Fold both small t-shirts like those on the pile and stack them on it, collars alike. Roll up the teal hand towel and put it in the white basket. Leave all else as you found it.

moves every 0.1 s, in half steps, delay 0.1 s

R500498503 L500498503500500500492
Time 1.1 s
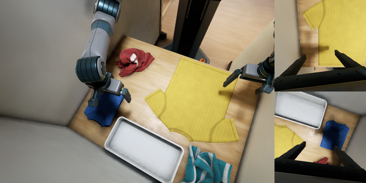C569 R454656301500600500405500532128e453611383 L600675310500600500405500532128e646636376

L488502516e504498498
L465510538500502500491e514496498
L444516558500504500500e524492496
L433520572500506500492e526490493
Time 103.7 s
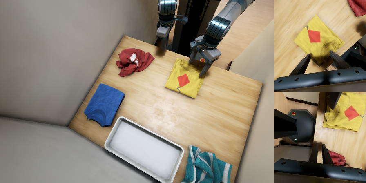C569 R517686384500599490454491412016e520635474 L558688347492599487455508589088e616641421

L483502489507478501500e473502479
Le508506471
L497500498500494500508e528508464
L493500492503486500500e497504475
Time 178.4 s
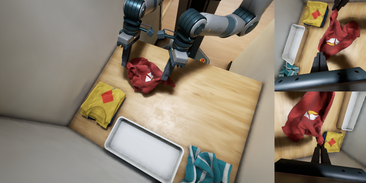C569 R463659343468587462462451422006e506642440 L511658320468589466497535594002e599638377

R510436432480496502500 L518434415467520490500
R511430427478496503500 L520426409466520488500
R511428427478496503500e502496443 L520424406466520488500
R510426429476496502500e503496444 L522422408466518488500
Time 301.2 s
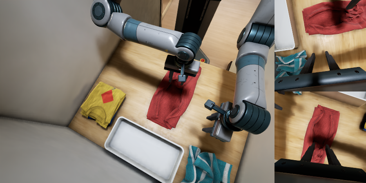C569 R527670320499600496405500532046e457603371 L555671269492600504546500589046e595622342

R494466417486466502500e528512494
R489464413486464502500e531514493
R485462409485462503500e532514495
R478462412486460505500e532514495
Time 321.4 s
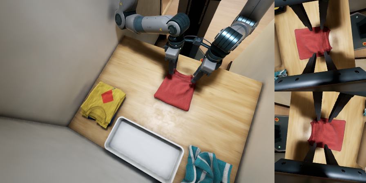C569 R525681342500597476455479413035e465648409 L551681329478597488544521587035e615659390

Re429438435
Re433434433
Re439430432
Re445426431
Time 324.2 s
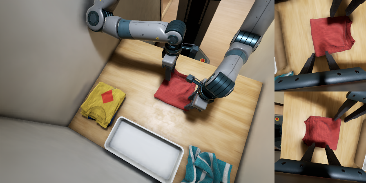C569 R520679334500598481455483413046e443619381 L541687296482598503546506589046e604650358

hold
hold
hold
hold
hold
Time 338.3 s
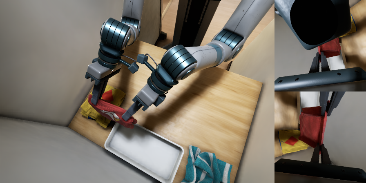C569 R442628288453572449466432435008e474639382 L472628272437567462533568565007e571629341

hold
hold
hold
hold
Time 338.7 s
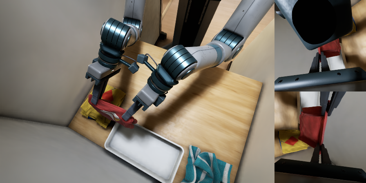C569 R442628288453572449466432435008e475639382 L472628272436567462533568565007e571629341

R496498502 L497498500
R486500502 L487500500
R469502501500502503500 L470502502499502502500e491482485
R454504500 L455504503e493476477
R439506500499504504500 L439506500500502503500e483468476
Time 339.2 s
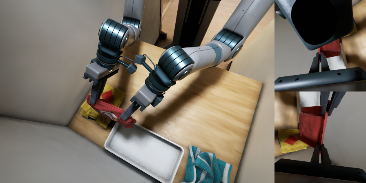C569 R439628288452572450467432435008e474639382 L469628272436567462533568565007e571628341

R426508500499504504500e471494508 L427508499500502503500e478462473
R415508502498506506500 L416508500499504504500e471454472
R408510501499506507500 L409510503499504504500e469448468
R403510500 L405510502499504504500e462442470
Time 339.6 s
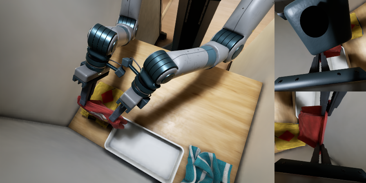C569 R428630287449571451466431436008e470638384 L458630272435566463533569564007e568623337

R403510500499504507500 L403510500499504504500e457434471
R405508502499504507500 L406510500498504506500e454432474
R410508501499504507500 L410508501e454428477
R420508501501504506500 L422506502499502504500e455432483
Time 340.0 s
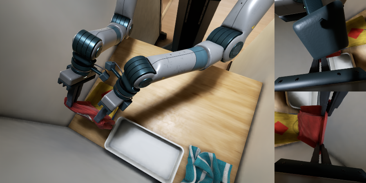C569 R413632287446569452467430436008e463636386 L443632272433565464533570563007e562614333

R430506501499504504500 L433504501499502504500e453438491
R446504501 L452504500
R463502502 L463500502
R479498501500502503500 L482498501500502503500
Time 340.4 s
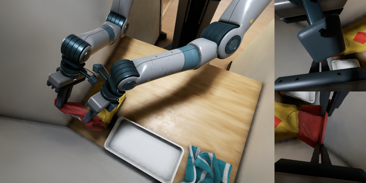C569 R402633287444568453467430437008e458635387 L432633271432564464533570563007e555605331

hold
L500498503
hold
hold
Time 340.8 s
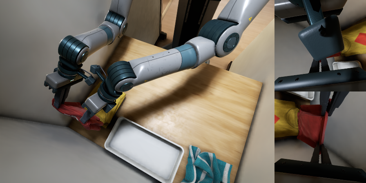C569 R400633287443568453468430437008e457634387 L430633271431563465533571563007e553603331

hold
hold
hold
hold
Re516504490
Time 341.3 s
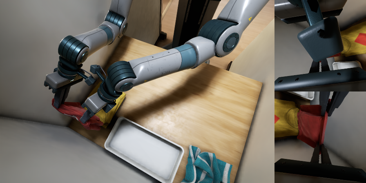C569 R400633287443568454468430437008e457634387 L430634271431563465533571563007e553603332

Re535508482
Re549510473
hold
hold
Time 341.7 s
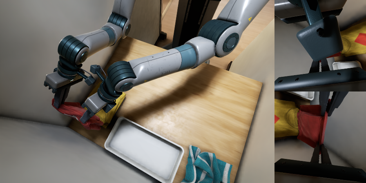C569 R400633287443568453468430437008e461635386 L430634271431563465533571563007e553603332

hold
hold
hold
hold
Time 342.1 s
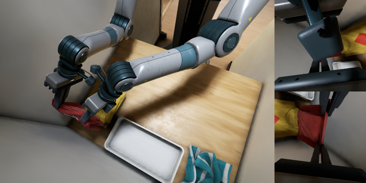C569 R400633287443568453468430437008e463635384 L430634271431563465533571563007e553603332

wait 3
R502506501499500502500 L503504500499500502500
R501516498497500500500 L501514498
R498532496496500502500e513512510 L501530496496500502500
R498542493495500503500 L499542494495500503500
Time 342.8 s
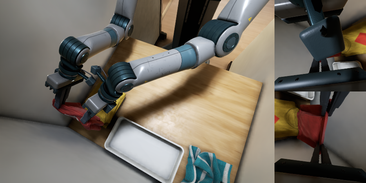C569 R400635287443567453468429437008e464636385 L430635271431563465532571563007e553603332

R498548493495500503500 L501548493
R499548494 L501548496496500502500
R502540501 L504540501
R508534509 L507534511
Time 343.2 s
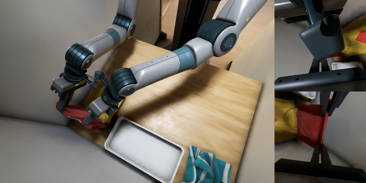C569 R399641285442566452469428439008e466638387 L429641270430561464532572561007e553605333

R512528520 L512526520
R516524525 L516524525
R518524529 L519524530499500502500
R518526532 L521526532
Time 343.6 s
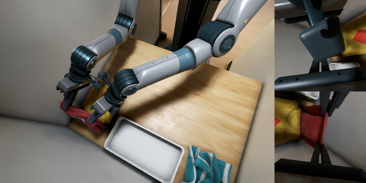C569 R401647288442566451469427439008e467641391 L430647272430561463532573561007e554608335

R520530536 L522530537
R520534539497500500500 L522532540
R522536543 L524536544
R525538545e525530550 L527538547
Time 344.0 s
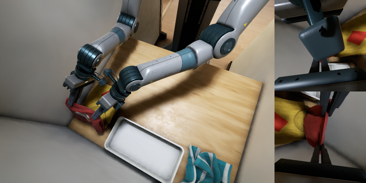C569 R403652293442565451469427439008e469645397 L433652278430561463531573561007e558615337

R527540549497498500500e528528552 L527540549497498500500
R529542551 L529542551
R529544553 L529544553
R529544553497498500500 L531544555
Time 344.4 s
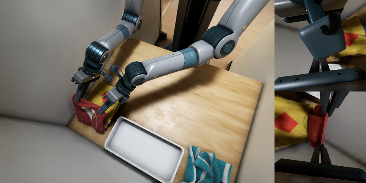C569 R407658299443565450469426440008e473650405 L436658284430561462531574560007e562623342

R528544555 L531544555497500500500
R530544556497498500500 L531544555
R530544556497498500500 L531546555497498500500
R530544556496498499500 L531546555497498500500
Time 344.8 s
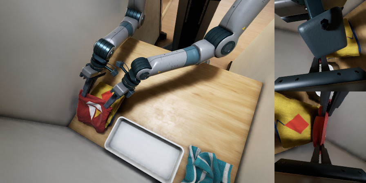C569 R411666308443564448470425441008e477654416 L441666293430560461531574559007e567631347

R529544553 L531544555
R528542552498498499500 L529540553497500500500e533536529
R527540549498498499500 L529540551497500500500e535528517
R526538548497498500500 L527538549e533526516
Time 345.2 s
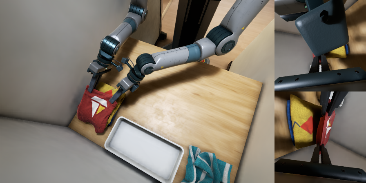C569 R415673316444564447470425441008e481657427 L445673301430560460530575559007e572637354

R525536545497498500500 L525536545497498500500e530524521
R524534544497498500500 L524532544e525526527
R522528540 L522528537
R518524535497498500500e523504538 L520526536499500502500
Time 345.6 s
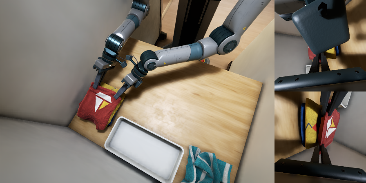C569 R419679323445563445470424442008e485658436 L449679308431559458530576558007e577642357

R516522528 L517522531
R514518524 L515518527
R511512519 L511512519
R509508515 L507508513
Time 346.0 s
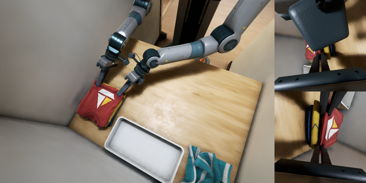C569 R421682327446563444471424443008e488659442 L451682312430558458530576558007e580645361

L507504508
L505500504498500499500
hold
hold
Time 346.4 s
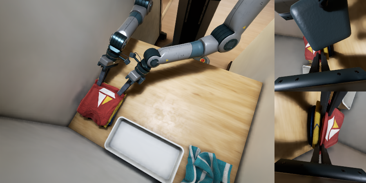C569 R422683329445563444471423443008e489659444 L451683313430558458530576557007e581646362

hold
hold
L503498502
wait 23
R502498501498500499497 L502498501500500500497
hold
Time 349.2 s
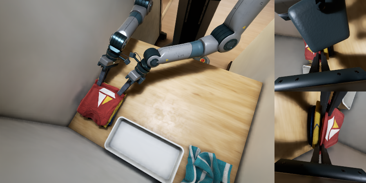C569 R422683329445563444471423443008e489659444 L451683313431559458530577557007e581646362

R502496501500500500506 L502496501500500500507
R500494500500500500500 L503494500
R501492498500500500509 L501492498500500500508
R500492497 L501492498
